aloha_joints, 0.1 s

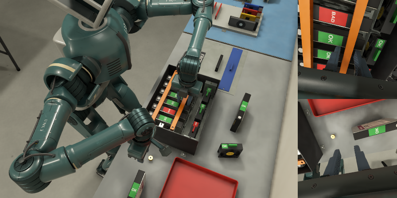R joints 120 73 -107 125 -77 95 -128, 347 -299 192, 0 0 -100, 0 -100 0, 32. L joints 100 18 -99 104 -83 82 -6, 393 12 122, 0 0 -100, 100 -1 0, 32. Torso joints 368. Base. Camera 514 -627 1017, -23 54 -81, 92 39 -1
[1.741, 0.317, -1.731, 1.822, -1.440, 1.424, -0.100, 0.29, 2.087, 1.280, -1.863, 2.190, -1.335, 1.655, -2.239, 0.29, 0.368, 0.000, 0.000, 0.000]

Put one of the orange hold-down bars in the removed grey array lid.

[1.742, 0.317, -1.731, 1.822, -1.439, 1.424, -0.100, 0.00, 2.087, 1.280, -1.863, 2.189, -1.336, 1.655, -2.240, 0.29, 0.368, 0.000, 0.000, 0.000]
